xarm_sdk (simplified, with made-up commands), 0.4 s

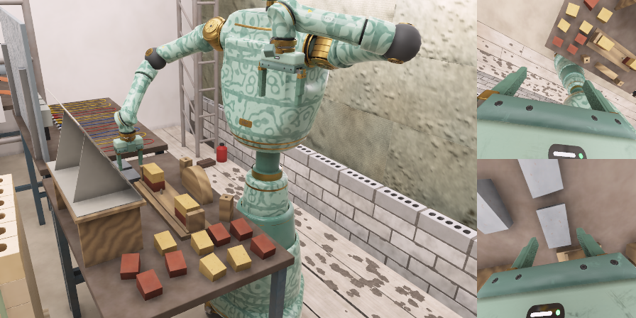R 333 -466 63, 0 1 -100, -97 26 0, 76. L 316 263 504, 1 0 -100, 0 -100 0, 110. Base. Camera 1200 895 800, -69 -60 -41, -67 75 2
right.set_servo_cartesian([332.8, -466.0, 63.4, 179.9, 0.4, -104.8])
right.set_gripper_position(586)
left.set_servo_cartesian([316.4, 263.4, 504.3, 179.9, -0.3, 0.0])
left.set_gripper_position(850)
base.move(0.0, 0.0, 0.0)

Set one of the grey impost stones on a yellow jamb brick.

right.set_servo_cartesian([333.4, -467.1, 55.5, 180.0, 0.3, -104.9])
left.set_servo_cartesian([316.4, 263.2, 504.3, 179.9, -0.3, 0.0])
base.move(0.1, 0.0, 0.0)
